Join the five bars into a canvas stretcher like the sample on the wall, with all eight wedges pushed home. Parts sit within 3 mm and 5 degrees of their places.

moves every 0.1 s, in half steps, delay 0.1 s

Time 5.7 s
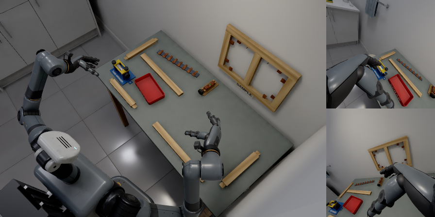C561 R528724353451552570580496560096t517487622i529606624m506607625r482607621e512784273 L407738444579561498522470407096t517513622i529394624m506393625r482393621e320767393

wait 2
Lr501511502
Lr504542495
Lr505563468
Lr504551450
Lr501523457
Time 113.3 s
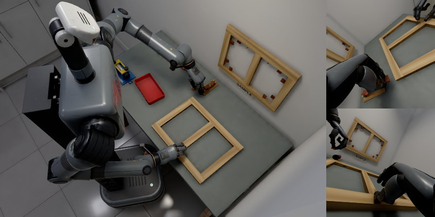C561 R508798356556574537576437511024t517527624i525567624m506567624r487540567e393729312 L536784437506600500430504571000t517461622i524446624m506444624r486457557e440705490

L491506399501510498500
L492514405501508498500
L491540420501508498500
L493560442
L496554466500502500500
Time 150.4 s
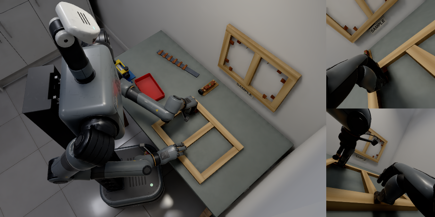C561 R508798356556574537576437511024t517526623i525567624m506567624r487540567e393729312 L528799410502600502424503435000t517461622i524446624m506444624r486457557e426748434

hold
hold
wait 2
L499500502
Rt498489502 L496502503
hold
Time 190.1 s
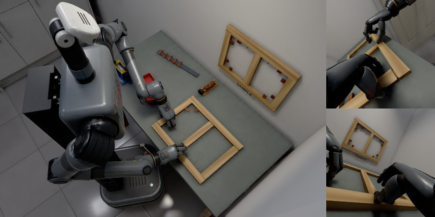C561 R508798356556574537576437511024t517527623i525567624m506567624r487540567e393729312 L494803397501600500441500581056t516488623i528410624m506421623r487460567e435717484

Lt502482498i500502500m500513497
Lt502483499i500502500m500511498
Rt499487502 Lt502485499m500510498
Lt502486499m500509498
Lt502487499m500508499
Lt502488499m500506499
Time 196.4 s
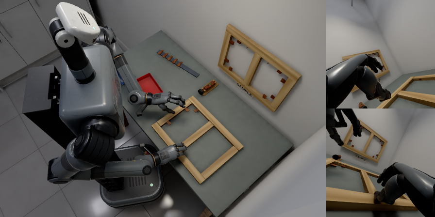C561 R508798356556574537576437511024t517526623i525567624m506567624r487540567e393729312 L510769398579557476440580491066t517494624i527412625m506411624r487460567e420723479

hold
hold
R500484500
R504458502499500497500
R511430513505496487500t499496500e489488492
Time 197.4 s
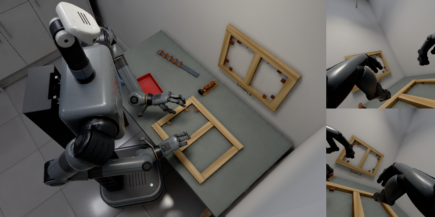C561 R513773362567560543563423511027t517524624i525567624m506567624r487540567e391727310 L510769398580555476442581489066t517494624i527412625m506411624r487460567e420724478

hold
hold
B499500499
R500500500 B492500493
B480500480
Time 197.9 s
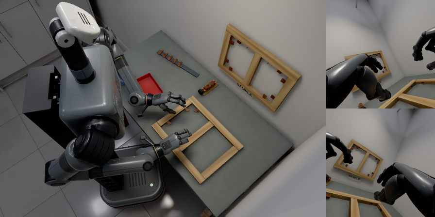C561 R514771362569558544560421510025t517526624i525567624m506568624r487540567e391727310 L510769398580555476442581489066t517494624i527412625m506411624r487460567e420724478

R495498497 B466501465
B454502452
B446503446
L494498498 B442503444
L500500500 B442503445
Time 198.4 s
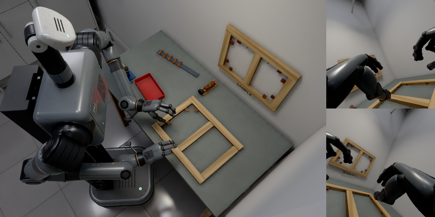C561 R493771347574558534561421502025t517526624i525567624m506568624r487540567e364727312 L494769384576555465441581498066t517494624i527412625m506411624r487460567e416724476

B446503447
B454502454
B464502466
B476501479
L506502501 B491501491
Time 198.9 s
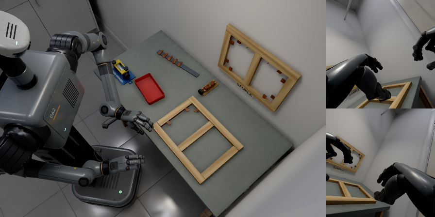C561 R460770332579557520560421490025t517526624i525567624m506568624r487540567e327727322 L467768368568554451442581509066t517494624i527412625m506411624r487460567e409724473

B504501493
B515500481
B523500463
B531499448
B538498437
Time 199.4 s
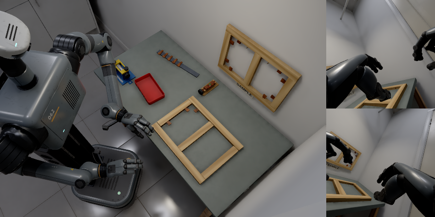C561 R461771327580558515559421487025t517526624i525567624m506568624r487540567e327727325 L471769361565554447442581512066t517494624i527412625m506411624r487460567e418724469

B542497430
L504502496 B545497427
B546497427
R498500498 B545497428
B542497432
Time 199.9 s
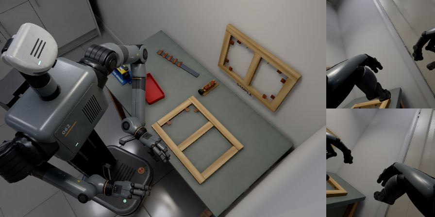C561 R470771297581558494554421472025t517526624i525567624m506568624r487540567e340727330 L489769328549555432447581527066t517494624i527412625m506411624r487460567e465724447

B537497442
B531498453
L497498503 B523499467
B513499481
R498498505 B505499494
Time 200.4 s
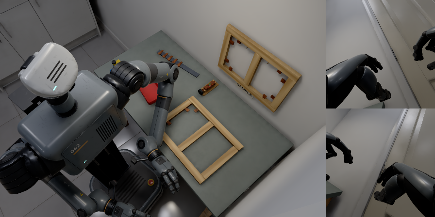C561 R472771272578558478547421461025t517526624i525567624m506568624r487540567e351727331 L496769299534555424454580537066t517494624i527412625m506411624r487460567e497724420

L496498506 B502499507
L498498505 B504499519
B507499530
R506502498 L506502498 B510500540
B513500549
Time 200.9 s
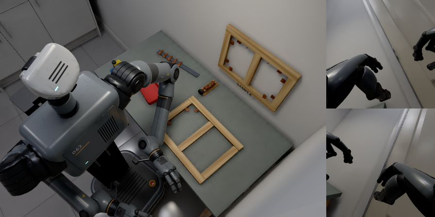C561 R475771273579558480548421463025t517526624i525567624m506568624r487540567e354727327 L499768301537555425453581535066t517494624i527412625m506411624r487460567e497724421

B515500557
R501498502 B517500564
B519501571
R502500500500498500500 L500500502 B520501577
B520501580
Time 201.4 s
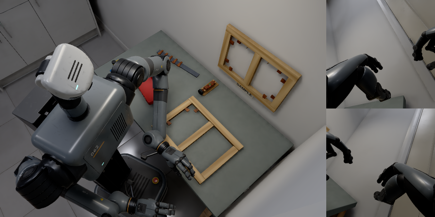C561 R497771284582558497555421474025t517526624i525567624m506568624r487540567e367727310 L514769315552555434446581524066t517494624i527412625m506411624r487460567e486724432

B521501582
B522501583
B521501582
B520501579
B519501574
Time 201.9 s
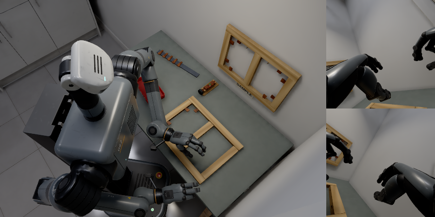C561 R522771305579558522561421492025t517526624i525567624m506568624r487540567e389728291 L529769340569555452441581508066t517494624i527412625m506411624r487460567e467724444

L500500500 B518501567
B516501560
B513501552
B511501542
B509501532
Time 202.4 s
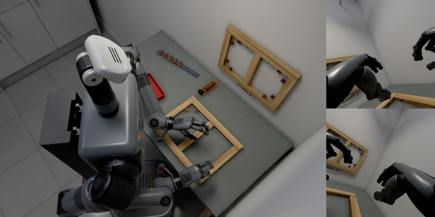C561 R536771327571558540561421507025t517526624i525567624m506568624r487540567e410728281 L535769363578555470441580493066t517494624i527412625m506411624r487460567e450724449

L499498497 B506500521
R499500497 B502500509
R497500496500502500500
hold
hold
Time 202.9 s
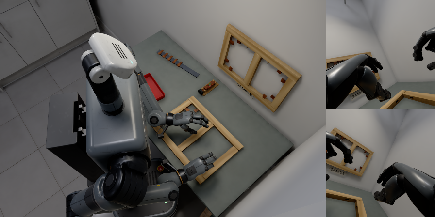C561 R539771333568558545560421511025t517526624i525567624m506568624r487540567e416727280 L535769369580555476442581489066t517494624i527412625m506411624r487460567e445724449

hold
hold
hold
hold
R516500466500512500500
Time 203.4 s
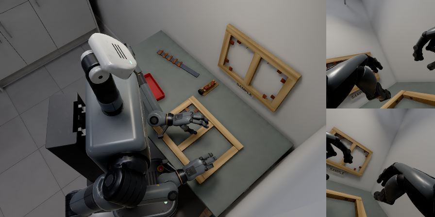C561 R539771333568558544560421510025t517526624i525567624m506568624r487540567e416727280 L535769369580555476442581489066t517494624i527412625m506411624r487460567e445724449

R534500429500526500500
R537500422500530500500e501500537
R534500429500526500500e507506520
R526500448501520498500e508508511
R516500466501514498500e506506506
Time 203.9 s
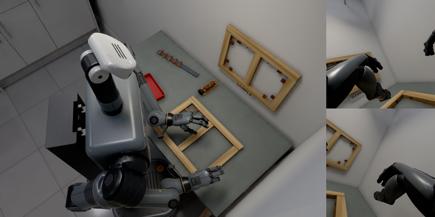C561 R547771317576558530561421498025t517526624i525567624m506568624r487540567e416728287 L535769369580555476442581489066t517494624i527412625m506411624r487460567e445724449

R507500483e503502504
R502500496
hold
hold
hold
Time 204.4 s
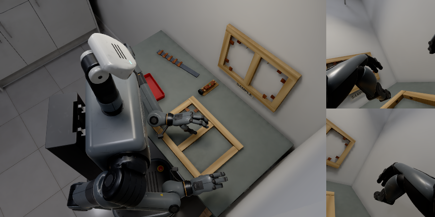C561 R549771312578557526560420494025t517526624i525567624m506568624r487540567e417729287 L535769369580555476442581489066t517494624i527412625m506411624r487460567e445724449

hold
L505498503502498501500
L515496510504492500500
L523494517506488501500
L530492525508484502500
L538490534512478504500
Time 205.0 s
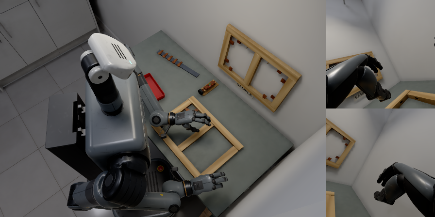C561 R549771312578557526560420494025t517526624i525567624m506568624r487540567e417729287 L539768372581556483442581488066t517494624i527412625m506411624r487460567e445725448

L542490543514474508500
L545488552515472510500
L543490560517468514500
L541494568516466520500
L536500572518468526500e494518478
